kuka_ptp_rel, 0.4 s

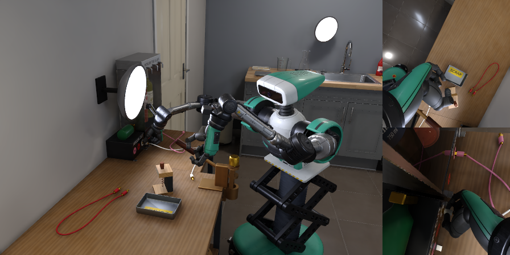R joints 112 57 -91 81 -114 92 0, 665 -431 37, 72 -8 -69, -61 -54 -57, 0, tips 15 37 105, 18 59 108, 6 46 62, -11 44 56, -22 42 51. L joints 116 19 -51 48 66 -101 133, 733 138 249, 46 -71 -54, -3 -62 79, 12, tips 18 -28 107, 17 -66 107, 6 -43 74, -10 -40 66, -21 -39 60. Torso joints 129. Base. Camera 1223 957 720, -49 -79 -37, -86 52 2

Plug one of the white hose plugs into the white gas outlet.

R: PTP_REL {A1 -0.01, A2 -0.05, A3 -0.01, A4 -0.07, A5 0.00, A6 -0.01, A7 -0.02}
R: GRIP(6.7)
R: SET_thumb({thumb_x -2.6, thumb_y -18.6, thumb_z 8.7})
R: SET_index({index_x -3.3, index_y 20.8, index_z 7.8})
L: PTP_REL {A1 0.02, A2 -0.05, A3 -0.01, A4 -0.12, A5 -0.01, A6 0.03, A7 -0.06}
L: GRIP(12.4)
